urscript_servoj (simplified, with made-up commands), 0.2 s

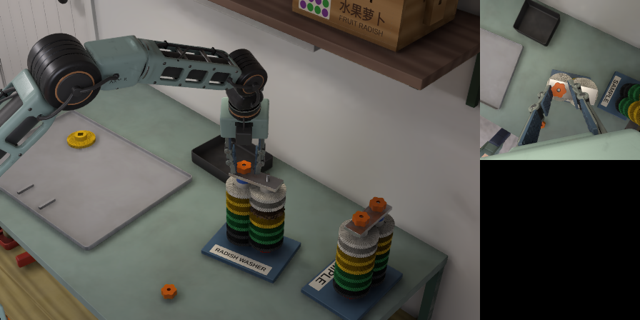R joints 24 45 14 69 4 57 -59, 676 -111 234, 21 19 -96, 67 -74 0, 40. Torso joints 424. Base. Camera -164 -939 1116, 57 57 -59, 71 -70 0
servoj([0.4134, 0.7857, 0.2502, 1.2107, 0.0718, 1.0035, -1.0211])
rq_move(180)
set_torso([0.424])
set_base([0.000, 0.000, 0.0000])

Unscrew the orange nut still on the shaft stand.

servoj([0.4096, 0.7860, 0.2470, 1.2136, 0.0714, 0.9985, -1.0115])
rq_move(167)
